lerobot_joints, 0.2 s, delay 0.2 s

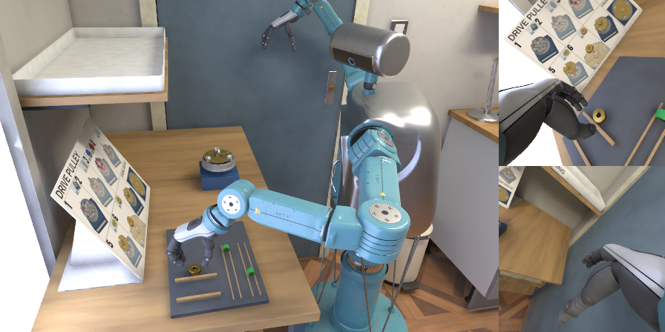R joints 157 68 -93 101 -80 103 -146, 417 -366 383, 0 0 -100, 100 0 0, 96, tips 15 -12 123, 21 106 124, 4 106 125. L joints 132 96 -120 106 75 -57 21, 472 516 64, 1 0 -100, -99 -11 -1, 39, tips 15 -20 124, 24 -74 125, 6 -74 125. Torso joints 244. Base. Camera 215 1153 694, 17 -86 -48, -98 -21 2
{"right_j1.pos": 156.9, "right_j2.pos": 67.7, "right_j3.pos": -93.0, "right_j4.pos": 100.8, "right_j5.pos": -79.7, "right_j6.pos": 103.4, "right_j7.pos": -145.8, "right_grip.pos": 100, "right_thumb_x.pos": 15.0, "right_thumb_y.pos": -12.0, "right_thumb_z.pos": 123.1, "right_index_x.pos": 21.2, "right_index_y.pos": 105.6, "right_index_z.pos": 124.3, "right_middle_x.pos": 4.0, "right_middle_y.pos": 106.3, "right_middle_z.pos": 125.3, "left_j1.pos": 132.5, "left_j2.pos": 95.9, "left_j3.pos": -120.1, "left_j4.pos": 105.8, "left_j5.pos": 75.3, "left_j6.pos": -57.0, "left_j7.pos": 20.6, "left_grip.pos": 40, "left_thumb_x.pos": 15.0, "left_thumb_y.pos": -19.9, "left_thumb_z.pos": 124.4, "left_index_x.pos": 23.8, "left_index_y.pos": -73.6, "left_index_z.pos": 125.5, "left_middle_x.pos": 6.2, "left_middle_y.pos": -74.0, "left_middle_z.pos": 125.2, "t1.pos": 244.3, "forward.pos": 0.0, "left.pos": 0.0, "turn_left.pos": 0.0}

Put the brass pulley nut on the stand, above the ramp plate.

{"right_j1.pos": 156.9, "right_j2.pos": 67.7, "right_j3.pos": -93.0, "right_j4.pos": 100.8, "right_j5.pos": -79.7, "right_j6.pos": 103.4, "right_j7.pos": -145.9, "right_grip.pos": 100, "right_thumb_x.pos": 15.0, "right_thumb_y.pos": -12.0, "right_thumb_z.pos": 123.1, "right_index_x.pos": 21.2, "right_index_y.pos": 105.6, "right_index_z.pos": 124.3, "right_middle_x.pos": 4.0, "right_middle_y.pos": 106.3, "right_middle_z.pos": 125.3, "left_j1.pos": 132.2, "left_j2.pos": 95.6, "left_j3.pos": -120.3, "left_j4.pos": 106.4, "left_j5.pos": 74.3, "left_j6.pos": -57.1, "left_j7.pos": 22.1, "left_grip.pos": 41, "left_thumb_x.pos": 15.1, "left_thumb_y.pos": -19.6, "left_thumb_z.pos": 124.5, "left_index_x.pos": 23.7, "left_index_y.pos": -73.6, "left_index_z.pos": 125.5, "left_middle_x.pos": 6.2, "left_middle_y.pos": -74.2, "left_middle_z.pos": 125.2, "t1.pos": 244.2, "forward.pos": 0.1, "left.pos": 0.0, "turn_left.pos": 0.0}
